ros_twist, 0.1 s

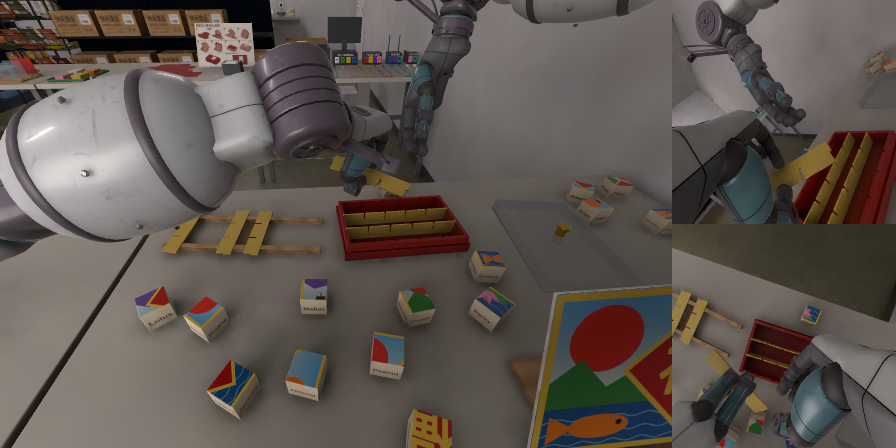R 673 -322 234, -71 45 -54, 51 -20 -84, 26, tips 21 35 153, 30 81 154, 6 81 154. L 676 -226 176, 33 -18 -93, -61 71 -35, 13, tips 24 -34 133, 26 -80 136, 9 -54 85. Base. Camera 268 -28 428, 73 -25 -63, -33 -94 0

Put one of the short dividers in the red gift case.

right_twist: {linear: {x: 0.000, y: 0.000, z: 0.000}, angular: {x: 0.00, y: 0.00, z: 0.00}}
right_gripper: {position: 0.026}
right_thumb: {thumb_x: 0.000, thumb_y: 0.000, thumb_z: 0.000}
right_index: {index_x: 0.000, index_y: 0.000, index_z: 0.000}
right_middle: {middle_x: 0.000, middle_y: 0.000, middle_z: 0.000}
left_twist: {linear: {x: -0.043, y: -0.060, z: 0.071}, angular: {x: -0.24, y: -0.17, z: 0.76}}
left_gripper: {position: 0.000}
left_thumb: {thumb_x: 0.000, thumb_y: 0.000, thumb_z: 0.000}
left_index: {index_x: 0.000, index_y: 0.000, index_z: 0.000}
left_middle: {middle_x: 0.000, middle_y: 0.000, middle_z: 0.000}
cmd_vel: {linear: {x: 0.000, y: 0.000}, angular: {z: 0.00}}
